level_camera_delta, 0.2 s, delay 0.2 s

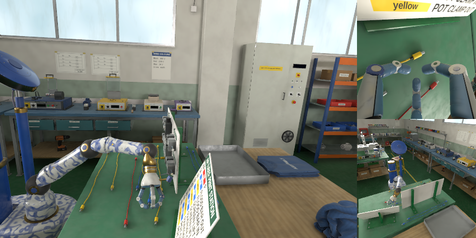R -88 607 813, 12 83 -55, -74 -29 -60, 26, tips 0 -21 132, 18 10 132, -18 11 132. Base. Camera 647, 1 24 97, 100 -4 0

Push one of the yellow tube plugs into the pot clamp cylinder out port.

R517508500498503499500t500500500i500500500m500500500 B500500500
